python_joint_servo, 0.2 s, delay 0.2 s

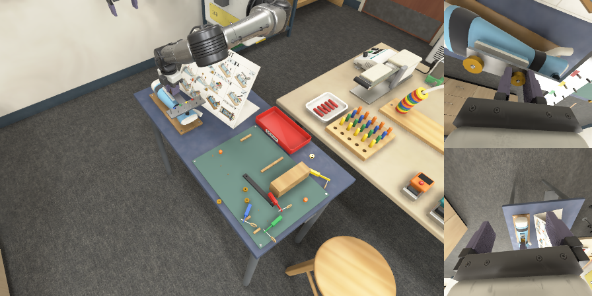R joints 132 74 -122 127 -76 91 -41, 380 -360 341, 0 0 -100, -100 -1 0, 94. L joints 101 15 -123 113 89 -58 -75, 409 26 138, 0 0 -100, -17 99 0, 25. Torso joints 357. Base. Camera 817 871 927, -38 -46 -80, -77 64 -1
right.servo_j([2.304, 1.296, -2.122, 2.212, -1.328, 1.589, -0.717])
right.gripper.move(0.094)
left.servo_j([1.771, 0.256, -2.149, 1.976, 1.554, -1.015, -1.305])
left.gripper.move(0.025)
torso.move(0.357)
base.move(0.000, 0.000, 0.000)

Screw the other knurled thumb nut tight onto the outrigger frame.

left.servo_j([1.768, 0.260, -2.144, 1.980, 1.549, -1.021, -1.549])
left.gripper.move(0.000)
